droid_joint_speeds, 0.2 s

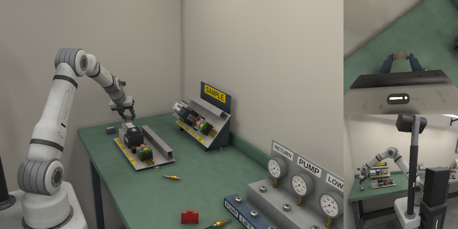R joints -50 35 89 -17 27 7, 531 515 954, 41 29 -86, 79 -59 18, 47. Torso joints 452. Base. Camera 24 -1026 1595, 41 84 -37, 90 -44 -1

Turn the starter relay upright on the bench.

[-0.15, -0.04, 0.18, -1.24, -0.14, 1.85, 0.57, 0.000, 0.000, 0.000, 0.00]
